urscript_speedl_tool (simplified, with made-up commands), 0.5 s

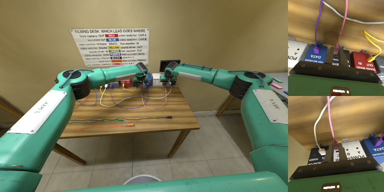R 179 495 675, -3 91 42, -100 -1 -5, 16. L -29 492 658, -5 91 42, -99 0 -10, 16. Base. Head -4 43. Camera 556, 0 69 73, 100 0 0

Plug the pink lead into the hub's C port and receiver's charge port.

right: speedl(in_tool([-0.010, 0.003, 0.014, -0.02, -0.01, -0.03]), a=5)
right: rq_move(255)
left: speedl(in_tool([-0.009, 0.000, 0.016, 0.03, 0.00, 0.04]), a=5)
left: rq_move(255)
set_base([0.000, 0.000, 0.000])
set_head([0.00, 0.00])
